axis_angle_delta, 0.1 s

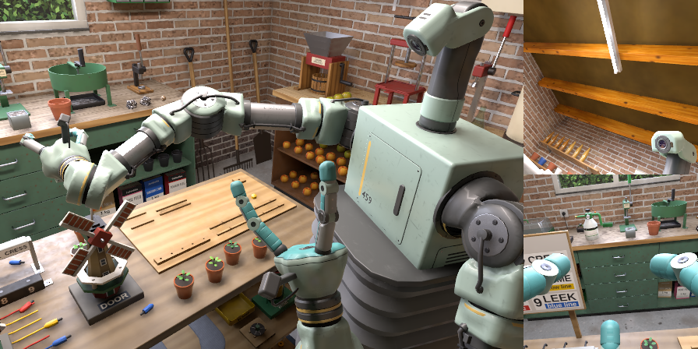R 735 -349 447, 43 -90 -3, -74 -33 -59, 72, tips 0 -44 147, 38 22 147, -38 21 147. L 340 118 573, 5 -56 83, -6 82 56, 142, tips 0 82 147, 71 -41 147, -71 -41 147. Base. Camera 521 514 813, -28 -83 -48, -96 29 5

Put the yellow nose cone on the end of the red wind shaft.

right position: -0.4 -0.8 -0.7; rotation: 0.98 -0.21 0.00 2.0; gripper: 6.1; thumb: 0.0 0.8 0.0; index: -0.7 -0.4 0.0; middle: 0.7 -0.3 0.0
left position: 0.1 -0.1 0.0; rotation: 0.97 -0.24 -0.08 0.1
